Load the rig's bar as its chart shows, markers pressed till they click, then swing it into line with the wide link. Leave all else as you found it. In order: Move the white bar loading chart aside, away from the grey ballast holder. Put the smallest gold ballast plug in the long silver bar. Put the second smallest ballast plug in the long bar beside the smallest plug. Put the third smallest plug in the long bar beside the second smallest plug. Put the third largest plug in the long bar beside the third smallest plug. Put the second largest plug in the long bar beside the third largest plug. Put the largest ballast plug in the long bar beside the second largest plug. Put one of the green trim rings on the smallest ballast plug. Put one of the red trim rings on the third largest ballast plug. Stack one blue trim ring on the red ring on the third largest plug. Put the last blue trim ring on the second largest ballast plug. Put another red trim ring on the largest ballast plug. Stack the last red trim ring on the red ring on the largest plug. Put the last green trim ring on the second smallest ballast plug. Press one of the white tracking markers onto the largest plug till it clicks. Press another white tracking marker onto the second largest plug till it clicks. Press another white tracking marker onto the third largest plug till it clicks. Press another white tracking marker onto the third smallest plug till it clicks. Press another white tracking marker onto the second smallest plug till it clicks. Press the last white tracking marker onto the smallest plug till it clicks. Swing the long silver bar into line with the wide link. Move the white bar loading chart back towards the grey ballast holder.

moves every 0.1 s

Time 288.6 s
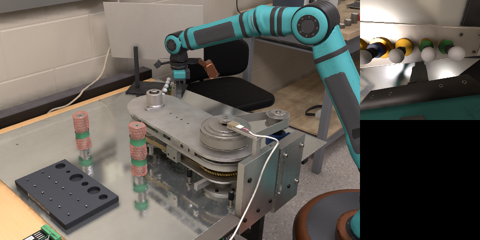C526 R491676649501600499491501600000

R437499510
R438499506500499501500
R439499502500495501500
R441499499500489501500
R444499495500483500500
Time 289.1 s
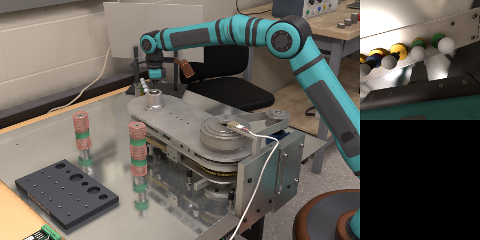C526 R469676651501600499486501599000

R446499492500478501500
R447499489500475501500
R448499486500474501500
R449499484500473501500
R451499482500473501500
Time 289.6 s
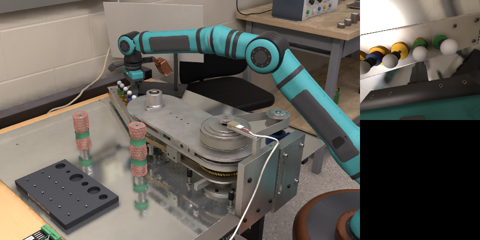C526 R446677646501600499453501588000

R456499481500475501500
R461498481500478501500
R469498483500482500500
R476498486500486500500
R483498490500490501500
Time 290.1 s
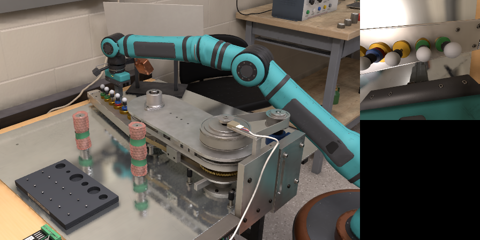C526 R433676639501600499431501572000

R489499493500493501500
R494499496
hold
hold
hold
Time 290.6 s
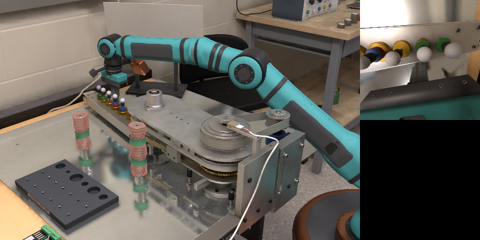C526 R430677638500600499428501569000

R502498501
R504498502
hold
hold
hold
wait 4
